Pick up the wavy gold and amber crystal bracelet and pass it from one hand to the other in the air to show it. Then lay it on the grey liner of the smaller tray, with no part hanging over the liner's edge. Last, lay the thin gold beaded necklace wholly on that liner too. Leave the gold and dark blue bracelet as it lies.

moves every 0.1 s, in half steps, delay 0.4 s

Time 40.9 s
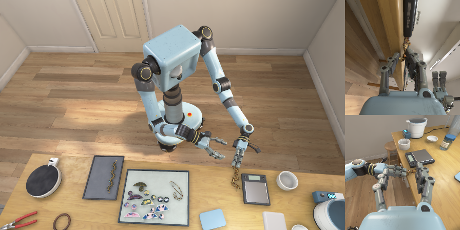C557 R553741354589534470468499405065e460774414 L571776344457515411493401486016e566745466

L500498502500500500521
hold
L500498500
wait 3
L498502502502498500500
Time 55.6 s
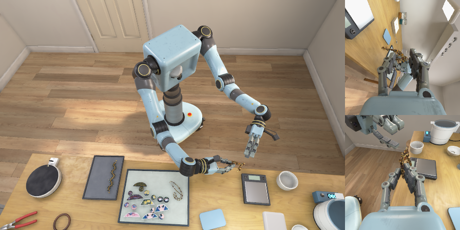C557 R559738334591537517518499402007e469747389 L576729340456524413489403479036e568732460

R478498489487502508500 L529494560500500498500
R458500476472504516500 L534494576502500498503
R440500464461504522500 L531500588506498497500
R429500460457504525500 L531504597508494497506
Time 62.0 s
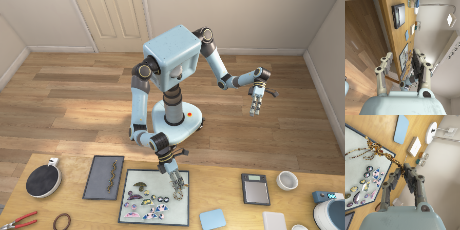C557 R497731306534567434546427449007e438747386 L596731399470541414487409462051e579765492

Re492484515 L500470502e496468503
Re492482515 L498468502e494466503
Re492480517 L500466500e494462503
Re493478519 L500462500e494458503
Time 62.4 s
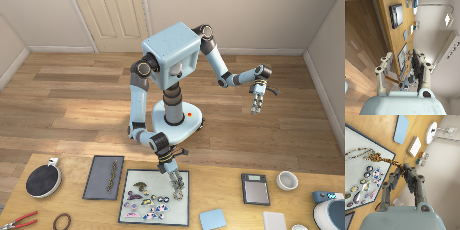C557 R496731306534567434546427450007e437745388 L597726399470541414487409462051e579760492

Re493476519 L500458502e496456503
Re493476519 L500458502e496456503
Re493476519 L500458500e496456503
R498502500e493474519 L500456500e496456501
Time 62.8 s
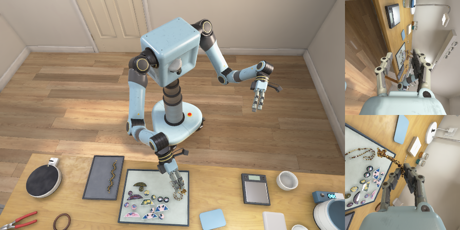C557 R496731306534567434546427449007e435741391 L597719399470541414487409462051e578752493

Re495474519 L498454502e496454501
Re495472519 L498452502e496454501
Re497472519 L500454502e496454501
R500498502e497472519 L500454500e498454500
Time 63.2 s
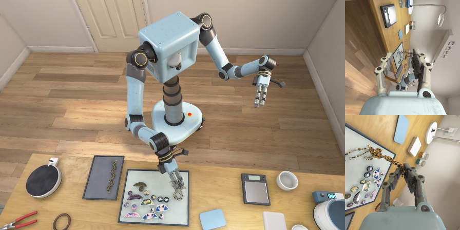C557 R496731306534567434546427449007e434736395 L597710399470541414487409462051e578742493

Re496472517 L500454500e498454500
Re496472517 L500456500e496456503
Re498470516 L500458502e496456503
Re498470516 L500460502e496456503
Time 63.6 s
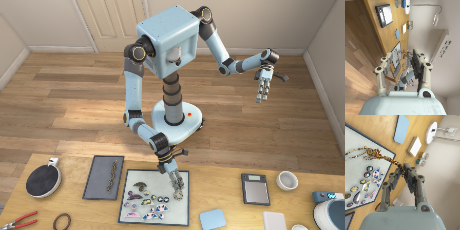C557 R496731306534567434546427449007e434730399 L596700399470541414487409462051e577732494

Re498470516 L500460500e496458503
R498498502e498470514 L500462500e496460503
Re500470514 L500464500e496460503
Re500470514 L500466502e495462505
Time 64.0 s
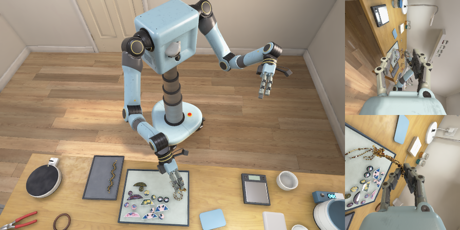C557 R496731306534567434546427449007e433724403 L596691399470541414487409462051e577722494

Re502470512 L500470502e495466505
Re501476510 L500474502e496472503
Re499482508 L498478500e498476500
Re501484506 L500480500e498480500
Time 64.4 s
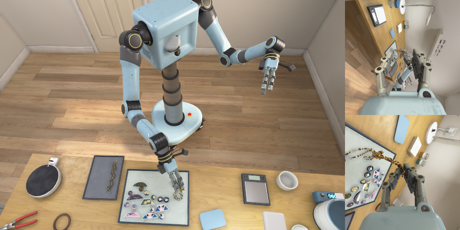C557 R496731306534567434546427449007e433717406 L597683399470541414487409462051e576713495

R500494500 L500482500e498484500
L500486502e498488500
hold
hold
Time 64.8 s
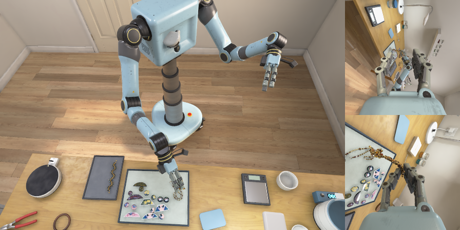C557 R496731306534567434546427449007e434712408 L596678399470541414487409462051e576707495

L500496500
hold
hold
hold
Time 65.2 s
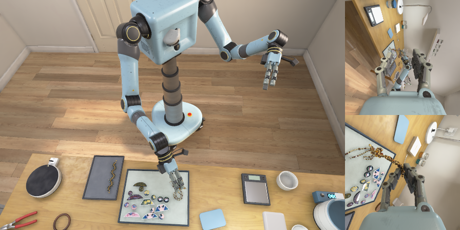C557 R496731306534567434546427449007e434709409 L597676399470541414487409462051e576704496

hold
R496498501
R480498503500502502500
R460498504503506504500
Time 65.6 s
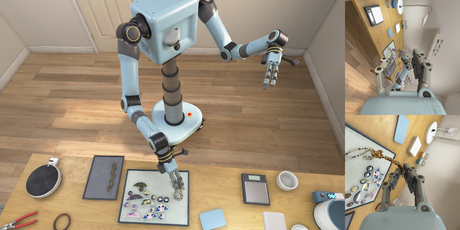C557 R496731306534567434546427449007e434710409 L597675399470541414487409462051e576704495

R440496503505512507500
R421492502505514509500
R406494504508518511500
R393494504508520513500
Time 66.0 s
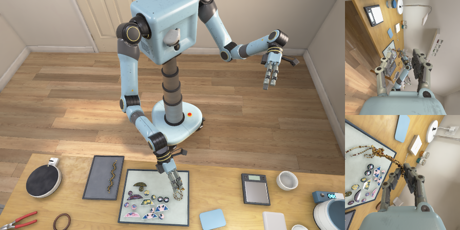C557 R494731306533568434546428448007e433709409 L597675399470541414487409462051e576704495

R387494505508520513500
R386494507508522513500
R384494507508522515500
R384494507506522515500
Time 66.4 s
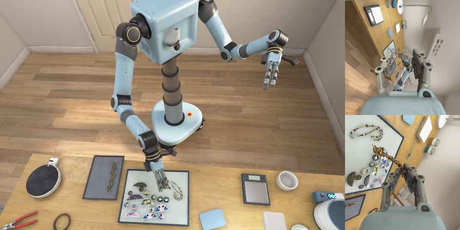C557 R476730307520573434544433440007e422707409 L597675399470541414487409462051e576704495

R384494509504524516500
R384496511503524518500
R387496513503522518500
R387496515501524518500
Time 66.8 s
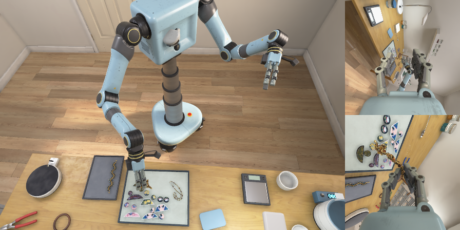C557 R451729308502577437541441430007e406700408 L597675399470541414487409462051e576704495

R387494515499524518500
R387494513499524520500
R391496512497524523500
R399496513495522523500
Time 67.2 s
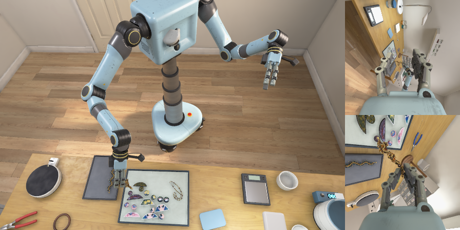C557 R426729311482578440535447422007e391689410 L597675399470541414487409462051e576704495

R413496511495518519500
R428494509494516517500
R449496508496512513500
R467498507497508509500
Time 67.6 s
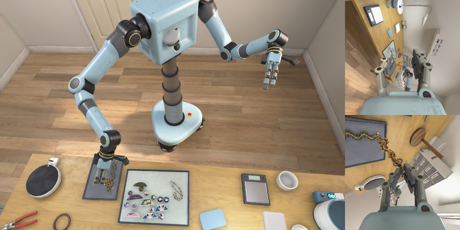C557 R402729313460572443528451418007e382677411 L597675399470541414487409462051e576704495

R482498503
R494498503500502502500
hold
L500500502
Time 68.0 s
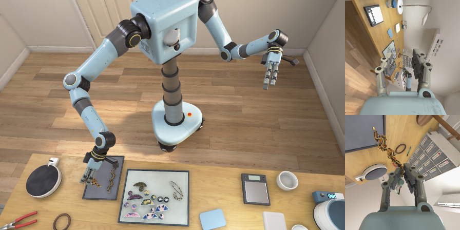C557 R388729315447565445525451417007e378671412 L597675399470541414487409462051e576704495

R500502498
R493520495
R489538492
R489550494
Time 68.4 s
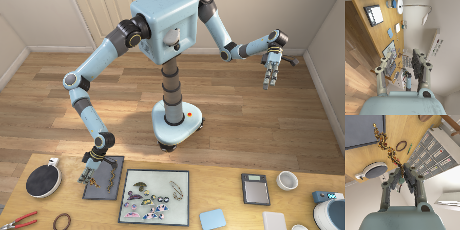C557 R387728315445564446525451416007e378670412 L597675399470541414487409462051e576704495

R494554501
R500552516
R502548528500500498500
R504546540502500498500
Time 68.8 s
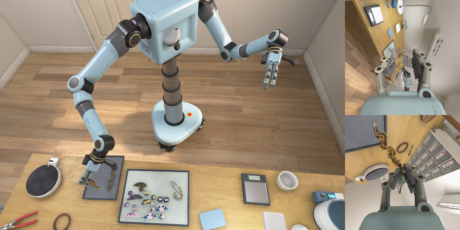C557 R386734314445565447524451416007e380677413 L597675399470541414487409462051e576704495

R505544548504500497500
R506540552504500497500
R504538552503500495500
R503538550503500495500
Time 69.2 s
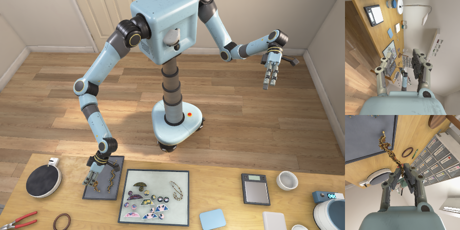C557 R386745318446565446524451416007e382685416 L597675399470541414487409462051e576704495

R503536548504500497500
R505536550504500497500
R505534550504500497500
R505532548504500497500
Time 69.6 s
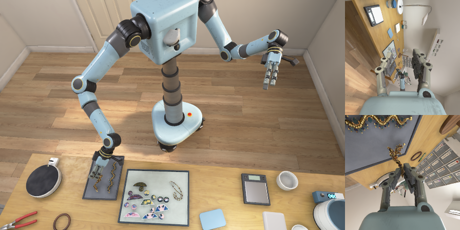C557 R387754329447567447523452415007e378685421 L597675399470541414487409462051e576704495

R505530544504500497500
R504526540
R503522536502500498500
R503518532
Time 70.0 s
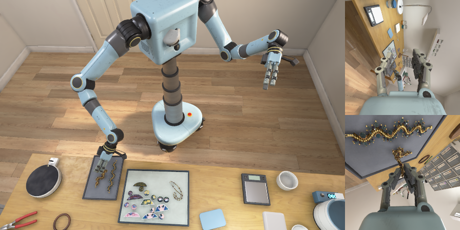C557 R388762340449569449523453414007e376685425 L597675399470541414487409462051e576704495

R502514528502500500519
hold
R500500502
R501498496
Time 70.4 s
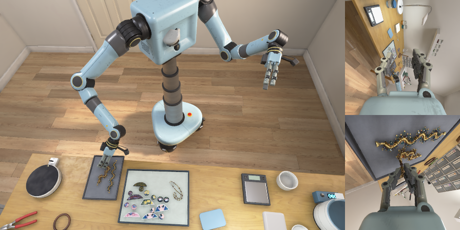C557 R388767348450570450522454414007e374686430 L597675399470541414487409462051e576704495

hold
R500498498
R500494500
R505478505
